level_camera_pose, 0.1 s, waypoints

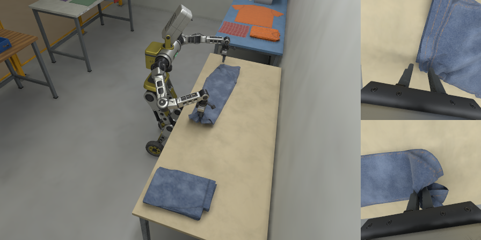R 215 1301 1329, 2 100 6, -32 6 -95, 9. L 496 1340 2170, 3 100 -1, -31 0 -95, 38. Base. Camera 2205, 3 72 70, 100 -4 0
R554825582502600506468506405009 L624835792503600499469500405038 B500500500

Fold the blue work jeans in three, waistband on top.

R555822585501600504468504405005 L626834791500600500468501405038
